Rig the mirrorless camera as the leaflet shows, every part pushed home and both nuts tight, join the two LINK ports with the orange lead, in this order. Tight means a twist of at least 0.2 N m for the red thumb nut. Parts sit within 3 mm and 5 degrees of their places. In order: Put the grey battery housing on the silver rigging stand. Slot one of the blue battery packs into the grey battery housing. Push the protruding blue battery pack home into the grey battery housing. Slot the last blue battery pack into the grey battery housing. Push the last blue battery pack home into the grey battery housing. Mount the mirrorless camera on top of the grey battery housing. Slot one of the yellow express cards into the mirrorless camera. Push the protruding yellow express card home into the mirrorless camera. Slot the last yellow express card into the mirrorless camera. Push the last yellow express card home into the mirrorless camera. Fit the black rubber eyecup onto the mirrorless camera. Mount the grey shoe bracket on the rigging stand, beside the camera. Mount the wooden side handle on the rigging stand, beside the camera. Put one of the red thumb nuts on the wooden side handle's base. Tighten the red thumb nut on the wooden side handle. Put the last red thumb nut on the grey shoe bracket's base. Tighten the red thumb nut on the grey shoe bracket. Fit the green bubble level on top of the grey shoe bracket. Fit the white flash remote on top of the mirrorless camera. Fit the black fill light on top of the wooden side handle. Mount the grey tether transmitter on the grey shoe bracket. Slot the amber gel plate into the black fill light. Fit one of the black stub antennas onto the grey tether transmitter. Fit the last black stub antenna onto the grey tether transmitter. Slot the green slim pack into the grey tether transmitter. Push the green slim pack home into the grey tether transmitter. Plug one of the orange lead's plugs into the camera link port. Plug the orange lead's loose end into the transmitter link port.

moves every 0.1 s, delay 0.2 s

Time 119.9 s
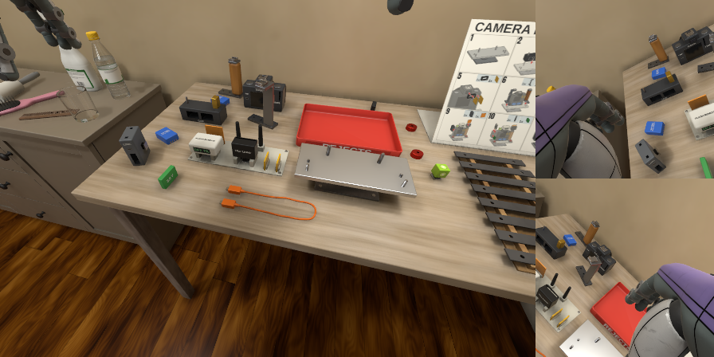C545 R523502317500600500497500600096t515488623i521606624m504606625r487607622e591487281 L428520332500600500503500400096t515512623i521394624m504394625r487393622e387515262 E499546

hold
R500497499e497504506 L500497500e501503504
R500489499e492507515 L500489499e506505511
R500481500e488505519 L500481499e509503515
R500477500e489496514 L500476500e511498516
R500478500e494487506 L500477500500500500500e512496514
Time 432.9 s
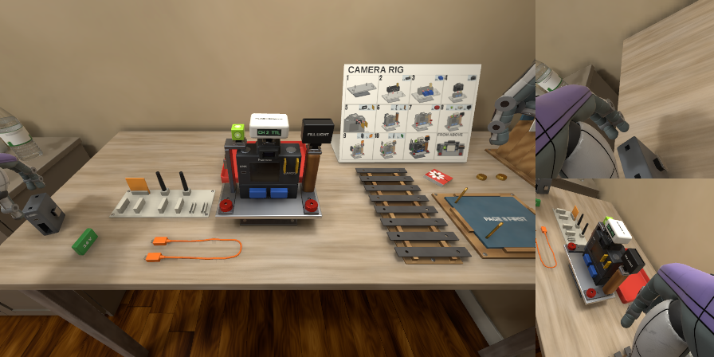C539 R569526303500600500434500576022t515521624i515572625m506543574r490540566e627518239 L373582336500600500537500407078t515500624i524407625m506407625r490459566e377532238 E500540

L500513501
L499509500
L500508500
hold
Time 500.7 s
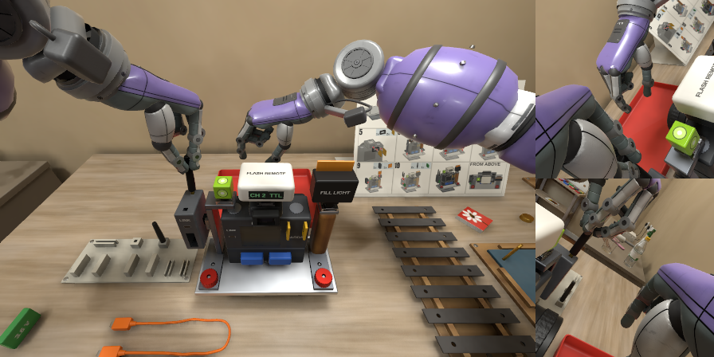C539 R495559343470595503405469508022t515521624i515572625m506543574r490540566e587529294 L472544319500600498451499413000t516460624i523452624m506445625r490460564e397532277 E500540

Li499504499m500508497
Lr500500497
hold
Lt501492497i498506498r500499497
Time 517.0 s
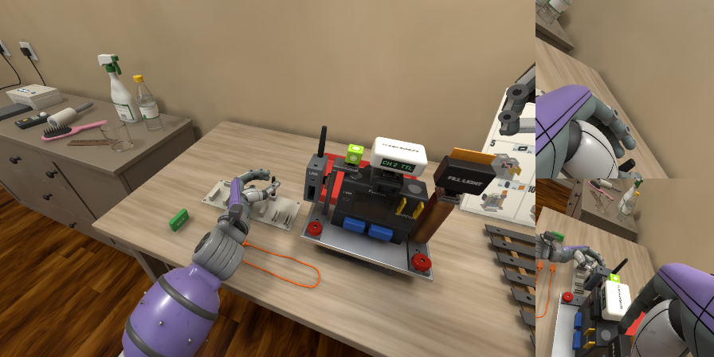C539 R570524303499600500435499576022t515521624i515572625m506543574r490540566e627518240 L503585358578510562562501422024t515472625i524433625m507434626r490460566e444602248 E500540

L500511500499500500500
L500506500
L499504500
hold
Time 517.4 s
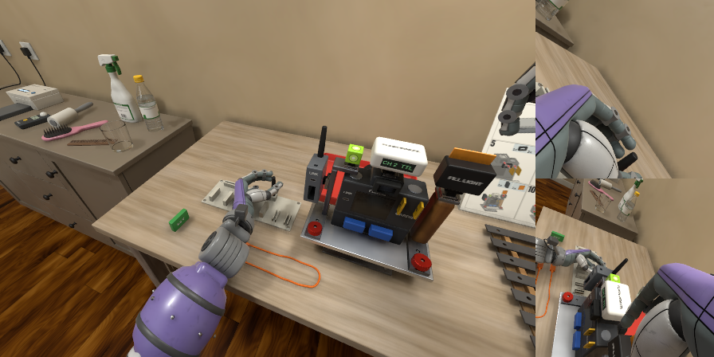C539 R570524303499600500435499576022t515521624i515572625m506543574r490540566e627518240 L504589359578510562562500422024t515472625i524433625m507434626r490460566e446602247 E500540

hold
hold
Lt500494500i500505500m500506500
hold
Lt500494500i500505500m500506500
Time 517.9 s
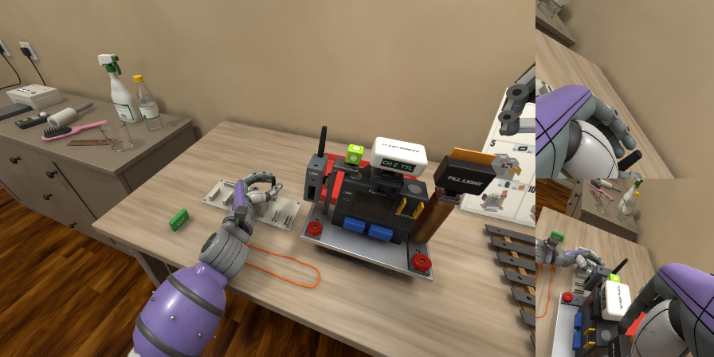C539 R570524303499600500435499576022t515521624i515572625m506543574r490540566e627518240 L504589359578510562562500422022t515472625i524434625m507435626r490460566e446602247 E500540

Lt500495500i500505500m500506500
Lt500495500i500505500m500506500
Lt500495500i500505500m500506499
Lt500500499i500505500m499501499
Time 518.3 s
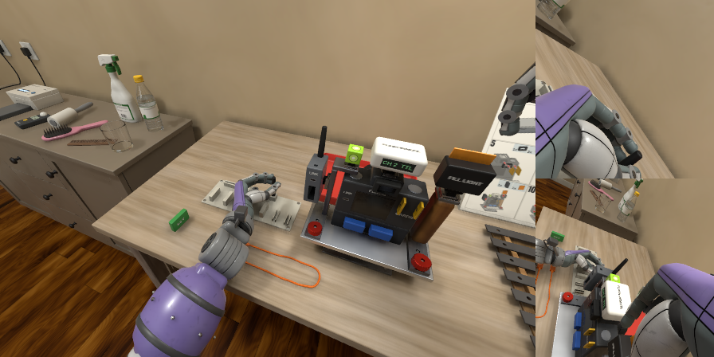C539 R570524303499600500435499576022t515521624i515572625m506543574r490540566e627518240 L504589359578510562562500422008t515465625i524441625m507442626r490460566e446602247 E500540

Lt500500499i500505500
Lt500493498i500502499m499504498
Lt501485496i499503498m500508497r500500498
Lt502477493i498506497m500511496r500500497
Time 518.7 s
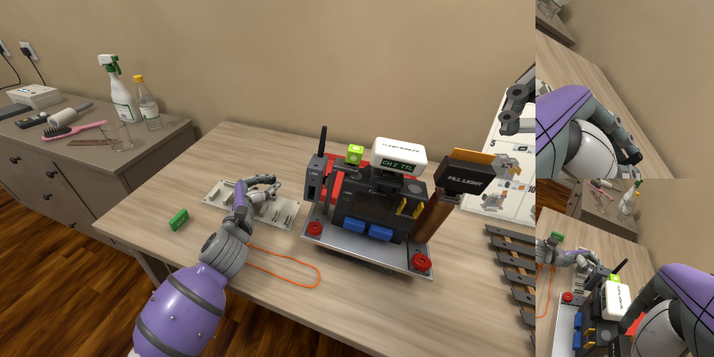C539 R570524303499600500435499576022t515521624i515572625m506543574r490540566e627518240 L504589359578510562562500422007t515466625i524445626m506443626r490460566e446602247 E500540

Lt502477492i498509496m499512495
Lt502479492i498510496r500500497
Lr500500497
Lm499513494
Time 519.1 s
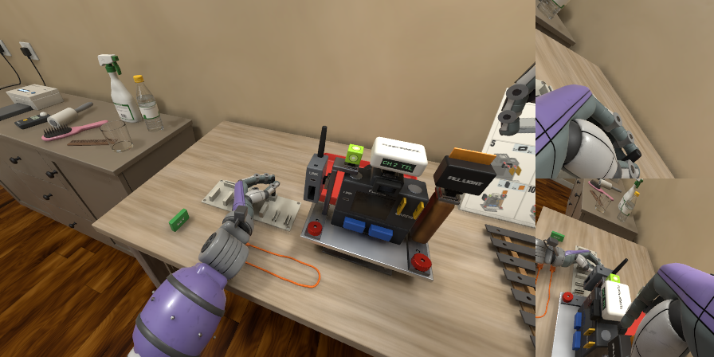C539 R570524303499600500435499576022t515521624i515572625m506543574r490540566e627518240 L504589359578510562562500422003t515462624i524444625m506443626r490460563e446602247 E500540

Lr500500497
hold
R499499505501499501500 L500496500r500499497
R496498515502498502500 L501490500
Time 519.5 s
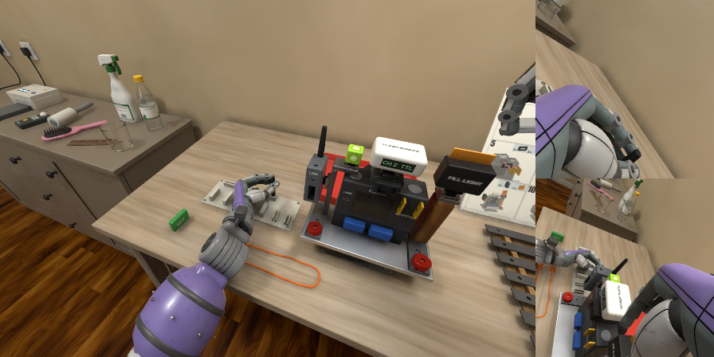C539 R570524303499600500435499576022t515521624i515572625m506543574r490540566e627518240 L504589359578510562562500422003t515462624i524444625m506443626r490459559e446602247 E500540

R493498526503496504500 L502478499e494496509
R490498536505493506500 L504466497t501480492r500499498e492493514
R489501542506492507500 L506456493499500500500e487489521
R489508543506493507500 L508451490498500501500e488487527
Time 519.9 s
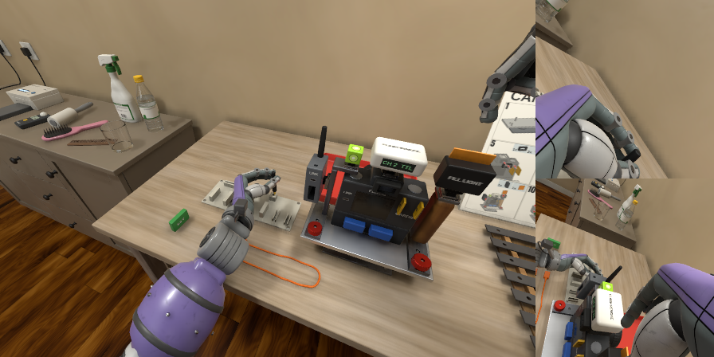C539 R567523313494600504430493571022t515521624i515572625m506543574r490540566e625517246 L504581359578510562562500422003t515462625i524444625m506444626r490458557e444601251 E500540

R489517541506493506500 L510448489497500501500e495486528
R490524538507493506500 L511446488e503485530
R491528535507493506500 L511446487498500500500e502480534
R492531533506494506500 L511448487498500500500e503476537
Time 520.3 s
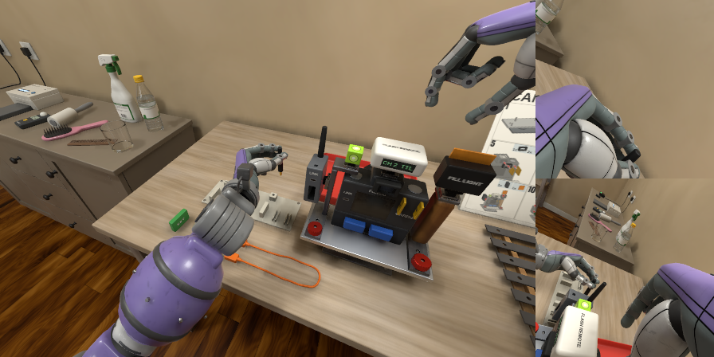C539 R562529331484598511424480562022t515521624i515572625m506543574r490540566e622518254 L508560354578513562562498422003t515462625i524444625m506444626r490458556e441595262 E500540

R492528529506495505500 L514450483497501500500e503470540
R495523522504496504500 L519455477497501501500e504464541
R497513512503498502500 L523472472497500501500e504467534
R499506505 L525494469497500501500e511484516
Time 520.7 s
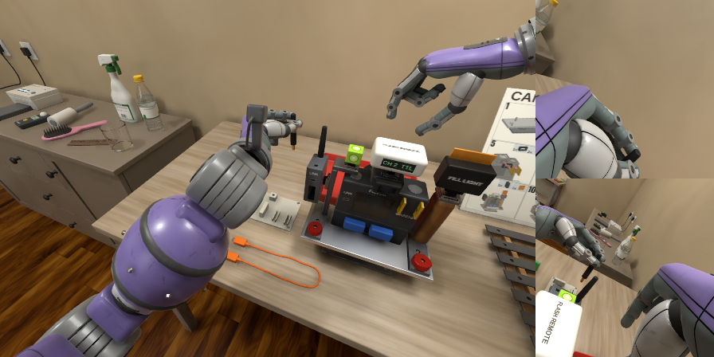C539 R559540343475596516422471555022t515521624i515572625m506543574r490540566e620522259 L514539347578516561562495422003t515462625i524444625m506444626r490458556e442583278 E500540

L521510474e513501501
L511515485e506508494
L503512496499500500500e499507494
L500506500
